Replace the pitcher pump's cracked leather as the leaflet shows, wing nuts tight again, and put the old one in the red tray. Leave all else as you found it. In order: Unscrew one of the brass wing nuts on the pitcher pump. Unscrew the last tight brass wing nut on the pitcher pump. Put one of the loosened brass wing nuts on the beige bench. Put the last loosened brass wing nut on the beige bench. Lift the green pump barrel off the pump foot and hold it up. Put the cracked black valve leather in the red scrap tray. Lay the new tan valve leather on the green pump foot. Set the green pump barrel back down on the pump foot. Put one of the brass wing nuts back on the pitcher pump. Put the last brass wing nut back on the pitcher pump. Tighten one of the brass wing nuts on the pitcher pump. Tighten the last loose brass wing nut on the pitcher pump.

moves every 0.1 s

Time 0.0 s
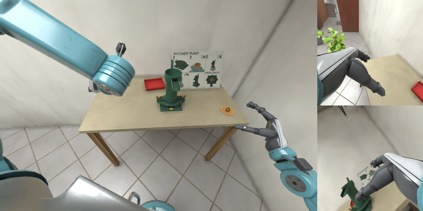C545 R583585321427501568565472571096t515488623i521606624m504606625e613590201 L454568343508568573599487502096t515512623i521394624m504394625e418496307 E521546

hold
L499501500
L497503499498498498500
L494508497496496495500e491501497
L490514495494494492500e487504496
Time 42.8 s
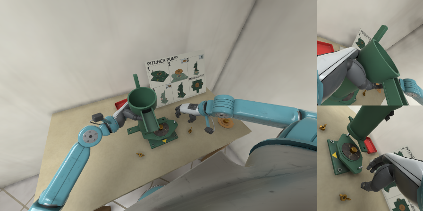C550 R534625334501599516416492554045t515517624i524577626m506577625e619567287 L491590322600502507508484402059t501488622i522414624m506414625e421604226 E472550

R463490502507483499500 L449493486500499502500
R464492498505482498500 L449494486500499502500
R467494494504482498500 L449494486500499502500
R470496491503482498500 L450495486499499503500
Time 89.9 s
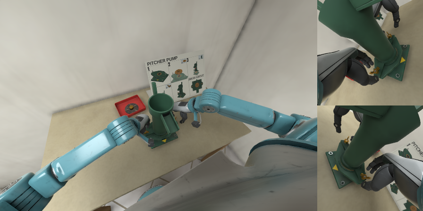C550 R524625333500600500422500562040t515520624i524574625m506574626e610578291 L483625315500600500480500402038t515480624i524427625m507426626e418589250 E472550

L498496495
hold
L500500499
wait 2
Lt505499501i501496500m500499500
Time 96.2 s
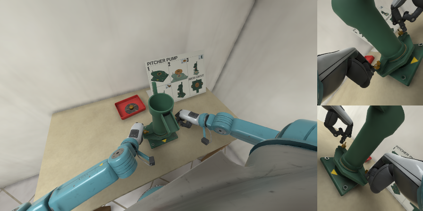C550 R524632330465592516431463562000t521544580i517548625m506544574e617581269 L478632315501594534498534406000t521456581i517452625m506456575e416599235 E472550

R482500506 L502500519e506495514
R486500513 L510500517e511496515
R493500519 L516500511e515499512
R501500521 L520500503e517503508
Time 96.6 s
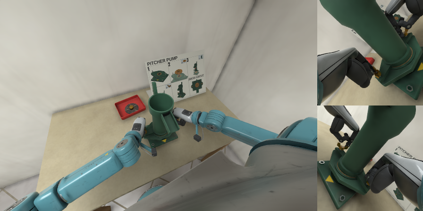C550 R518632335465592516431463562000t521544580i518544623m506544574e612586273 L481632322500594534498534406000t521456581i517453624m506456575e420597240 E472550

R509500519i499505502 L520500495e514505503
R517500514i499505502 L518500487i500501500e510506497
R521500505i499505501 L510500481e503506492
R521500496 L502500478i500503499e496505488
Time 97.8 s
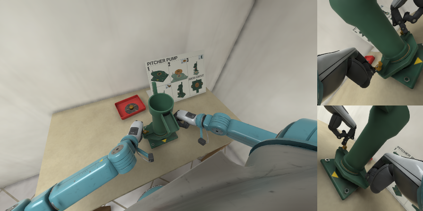C550 R521632331465592517431463562000t521544580i518546624m506544574e614584269 L478632318501594534498534406000t521456580i518457623m506456575e416598237 E472550

R488500517i500498499 L514500516e515499513
R496500521 L520500509i499496502e517502511
R506500520 L522499500i499496502
R514500516i499504502 L521499491i499496501
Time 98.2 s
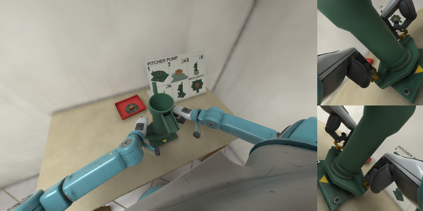C550 R519632338465592516431463562000t521544580i518542622m506544574e612585276 L484632322500594534498534406000t521456580i517453624m506456575e422598241 E472550

R520500510i499504502 L515499483
R522501501 L507500479i499498501
R519501492i500502500 L497500480
R514500484 L489500483i500502499
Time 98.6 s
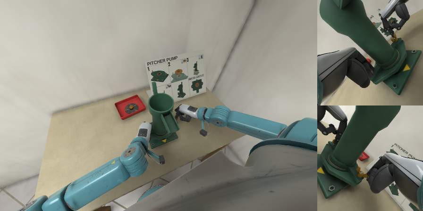C550 R527632339465592516431463562000t521544580i517549625m506544574e617577276 L487632315501594534498534406000t521456580i516445627m506456575e423600237 E472550

R506500481 L483501490e483497491
R497500479i500501500 L479501499i501506498
R488500484 L480500508i501506499
R482500490 L483500516500499500500i501505499
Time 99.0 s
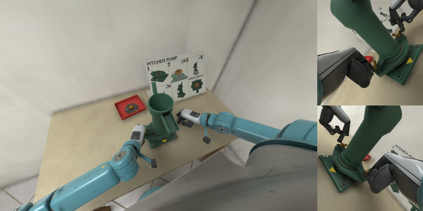C550 R526632331465592517431463562000t521544580i518546624m506544574e617579269 L480632313501594534497534406000t521456580i517452624m506456575e416599235 E472550

R479500498 L492500520i500503499
R480500506 L501500522i500502499
R486500514i499504501 L510500518i499497501
R493500520 L517500513i499493503e516499514
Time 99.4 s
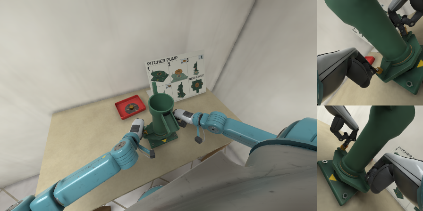C550 R519632333465592516431463562000t521544580i518544623m506544574e612586271 L479632321500594534498534406000t521456580i519460621m506456575e418598239 E472550

R502500521i498507502 L522500504i498491503
R510500519i498508502 L523500495
R517500513i499506502 L518500487i499498500
R521500505i499506502 L511500481
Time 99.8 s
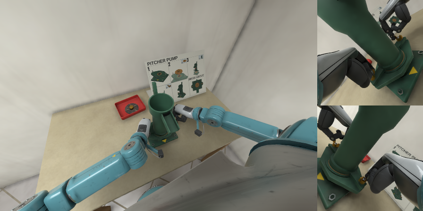C550 R522632340465592516431463562000t521544580i517549625m506544574e614582277 L486632320501594534498534406000t521456580i517449625m506456575e424599240 E472550

R521501496 L501500480i500503499
R517501488 L493500481i501506498
R509501482 L485500487i501508497e484498491
R501500479i500499500 L480500494i501509497
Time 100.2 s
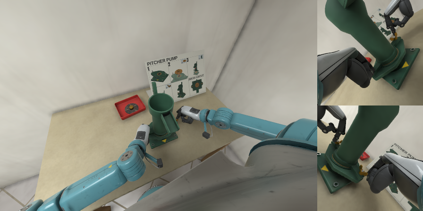C550 R528632336465592517431462562000t521544580i516555627m506544574e618577274 L484632313501594534498534406000t521456580i517450625m506456575e420600235 E472550

R492500481i500498499 L480500504i501508497
R485500486i500496499 L482500513i501505498
R480500493i501495499 L489500518
R478500501i500496499 L496500521i500502499
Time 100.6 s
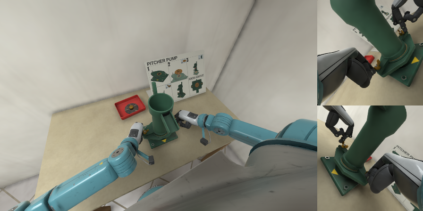C550 R523632330465592517431463562000t521544580i517549625m506544574e615583268 L478632316501594534498534406000t521456580i519461620m506456575e416598236 E472550

R481500510i500497499 L506500520
R488500518 L515500516e515498515
R497500521 L521500508e516500512
R506500521 L524502498
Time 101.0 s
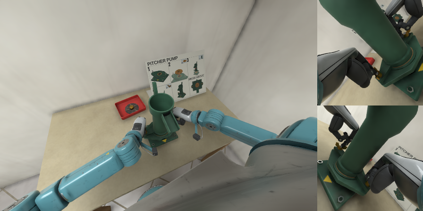C550 R518632336465592516431463562000t521544580i518543623m506544574e612586274 L481632323500594534498534406000t521456580i520464618m506456575e420597241 E472550

R514500516i499504501 L524502490i499496502
R521500510i499504501 L523504482
R523501500i499503501 L513504479
R519501490i499503501 L497501479i500503499
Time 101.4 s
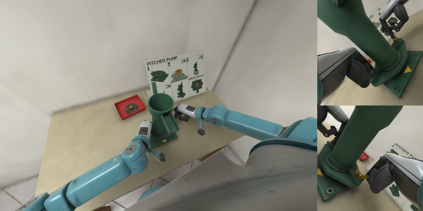C550 R524632340465592517431463562000t521544580i517547624m506544574e616579277 L487632318501594534498534406000t521456580i518456622m506456575e423600238 E472550

R512500484i499503501 L487500484
R505500481 L481500491i500502499e482496491
R499500483i500498499 L483500499i499497502
R494500488 L489499504i499494503
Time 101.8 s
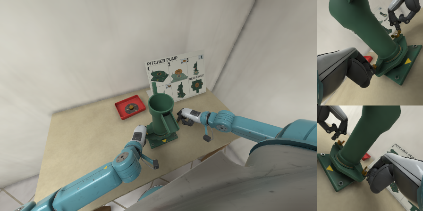C550 R528633333465592517431463562000t521544580i516552626m506544574e618578271 L481633312501594534498534406000t521456580i518459621m506456575e417599234 E472550

R493499494 L495499505
Ri500499500 L498500503i499497501
hold
Ri500499500 Li500499500
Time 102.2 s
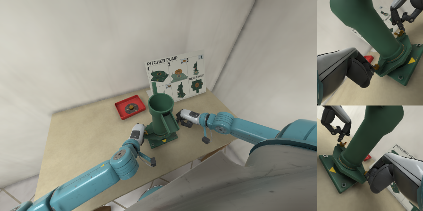C550 R527633332465592517431463562000t521544580i517550625m506544574e617579269 L479632314501594534498534406000t521456580i517453624m506456575e416599235 E472550

Ri500497499
R497499499i501496498 L499500500
R495499498i501495498 L497501501
R494499497499499501500i501496498 L496500503
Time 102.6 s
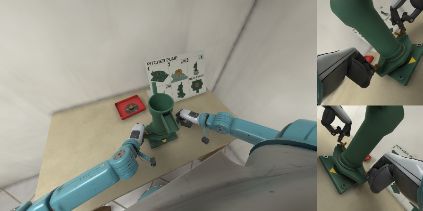C550 R526632332465592517431463562000t521544580i518546624m506544574e617580269 L479633314501594534498534406000t521456580i518454624m506456575e416599235 E472550

R494500497i500499500 L497500504i500498501
R494500498i500499500 L498500504
R494500498 L498500505
R493500499 L498500505
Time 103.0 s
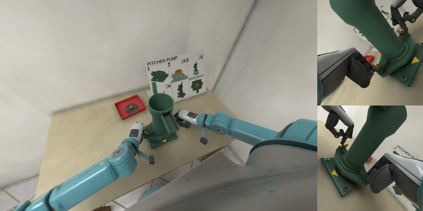C550 R524633330464592515431463562000t521544580i518543623m506544574e616581269 L478633316501594534498534406000t521456580i518453624m506456575e416598235 E472550

R493500500i500502500 L498500506
R494500501 L499500506
R495500501 L501500505
R495500502 L502500505
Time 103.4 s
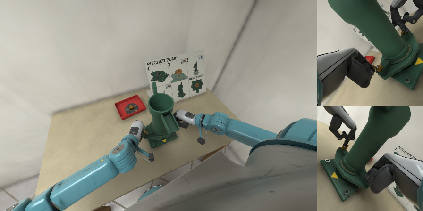C550 R521632331464592515431463562000t521544580i518542622m506544574e614584269 L478633318501594534498534406000t521456580i518452625m506456575e416598237 E472550

R495500503i499503502 L502500505
R495500504 L502500505
R495500505i499502501 L503500505i499497501
R496500505i500501500 L504500505
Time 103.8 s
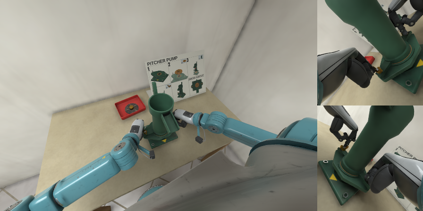C550 R519632332464592515431463562000t521544580i518541622m506544574e613585271 L478633320501594534498534406000t521456580i518455624m506456575e417598238 E472550

R497500505 L505500504i499496501
R497500506i499504502 L506500504i499495501
R498500507 L507500503
R499500507 L507500502500500500500
